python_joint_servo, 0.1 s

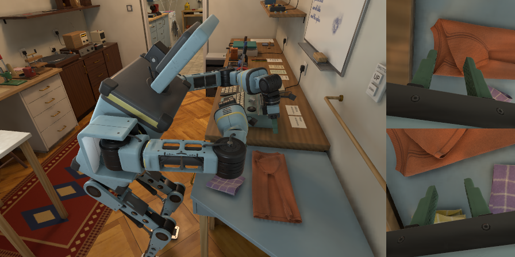R joints 122 0 -90 99 67 -96 103, 472 75 836, 37 -4 -93, -10 -100 1, 40. L joints 121 37 -77 93 83 -86 52, 606 163 896, 23 -17 -96, -8 -99 15, 40. Torso joints 303. Base. Camera 424 -732 1459, -18 82 -55, 98 19 -4
right.servo_j([2.128, 0.006, -1.565, 1.732, 1.176, -1.680, 1.799])
right.gripper.move(0.040)
left.servo_j([2.120, 0.646, -1.342, 1.625, 1.455, -1.507, 0.907])
left.gripper.move(0.040)
torso.move(0.303)
base.move(0.000, 0.000, 0.000)

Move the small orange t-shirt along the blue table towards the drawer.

right.servo_j([2.119, -0.030, -1.585, 1.704, 1.099, -1.659, 1.781])
right.gripper.move(0.042)
left.servo_j([2.115, 0.589, -1.372, 1.532, 1.429, -1.519, 0.934])
